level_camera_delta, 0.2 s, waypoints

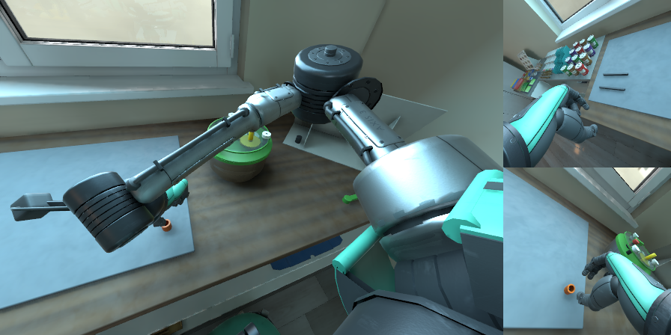R -149 367 217, -1 100 6, -8 -6 100, 34, tips 15 22 124, 24 71 125, 6 72 125, -10 40 66, -22 39 60. L -525 236 -80, 1 100 0, 91 -1 -42, 21, tips 15 -22 125, 15 -72 125, 7 -43 74, -10 -40 66, -22 -39 60. Base. Head -35 35. Camera 447, 8 70 71, 99 -12 0

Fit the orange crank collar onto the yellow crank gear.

R500500500500500500499t500500500i500500500m500499500r500500499l500500500 L500500500500500500499t500500500i500500500m500500500r500500500l500500500 B500500500
